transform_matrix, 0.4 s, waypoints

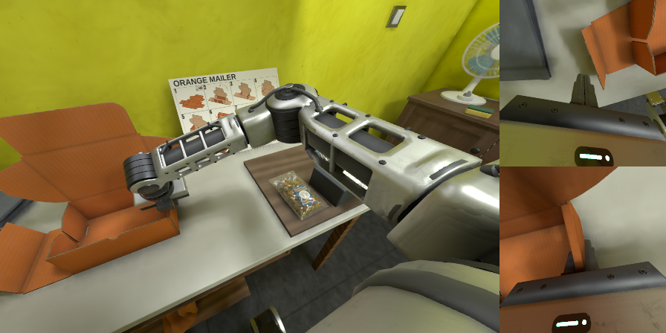R 489 34 27, 41 -1 -91, -3 -100 0, 9. L 476 402 126, 0 0 -100, -62 -78 0, 0. Base. Head -26 42. Camera 113 -37 441, 67 -32 -67, -43 -90 0
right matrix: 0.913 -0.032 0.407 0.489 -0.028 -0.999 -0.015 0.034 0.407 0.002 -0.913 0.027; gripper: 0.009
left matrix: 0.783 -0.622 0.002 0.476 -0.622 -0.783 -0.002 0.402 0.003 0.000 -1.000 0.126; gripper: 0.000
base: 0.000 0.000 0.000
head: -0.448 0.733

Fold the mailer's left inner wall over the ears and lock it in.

right matrix: 0.904 -0.042 0.425 0.491 -0.036 -0.999 -0.021 0.032 0.426 0.004 -0.905 0.017; gripper: 0.000
left matrix: 1.000 -0.026 -0.003 0.476 -0.026 -1.000 0.003 0.402 -0.003 -0.003 -1.000 0.106
base: 0.000 0.000 0.001
